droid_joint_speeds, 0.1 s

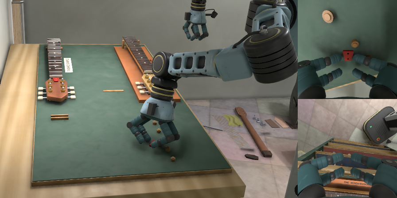R joints 113 55 -123 103 -81 73 82, 474 -264 103, 0 0 -100, -78 63 0, 13, tips 19 -15 109, 19 15 109, -19 14 109, -19 -14 109. L joints 92 114 -120 134 -128 79 -152, 255 475 14, 0 31 -95, -100 1 0, 22, tips 19 19 109, 19 -19 109, -19 -19 109, -19 19 109. Torso joints 722. Base. Camera -195 1331 574, 44 -81 -40, -86 -50 7

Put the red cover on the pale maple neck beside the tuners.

[0.00, -0.01, 0.00, -0.01, 0.00, 0.00, 0.00, 0.88, 0.000, 0.000, 0.000, 0.000, 0.000, 0.000, 0.000, 0.000, 0.000, 0.000, 0.000, 0.000, 0.00, -0.01, 0.01, -0.01, 0.01, 0.00, 0.00, 0.80, 0.000, 0.000, 0.000, 0.000, 0.000, 0.000, 0.000, 0.000, 0.000, 0.000, 0.000, 0.000, -0.001, 0.000, 0.000, 0.00]
